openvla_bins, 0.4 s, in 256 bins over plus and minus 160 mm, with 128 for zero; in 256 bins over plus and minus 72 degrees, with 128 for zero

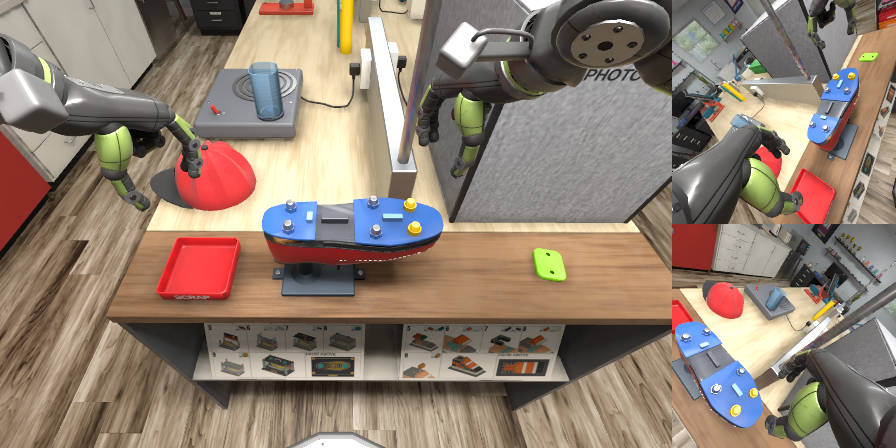R 139 -96 428, 0 64 77, -33 -73 60, 55, tips 15 11 124, 24 79 125, 6 83 125, -10 40 66, -21 39 60. L -202 -51 395, 0 64 76, -53 65 -55, 55, tips 15 -11 124, 24 -79 126, 6 -83 125, -10 -40 66, -22 -39 60. Base. Head 0 50. Camera 1392, 0 -64 -77

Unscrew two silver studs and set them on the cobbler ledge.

107 133 145 129 146 150 92 128 131 128 128 122 128 128 121 128 128 128 128 128 128 128 162 133 145 128 149 151 90 128 124 128 128 133 128 128 135 128 128 128 128 128 128 128 128 128 128 128 128
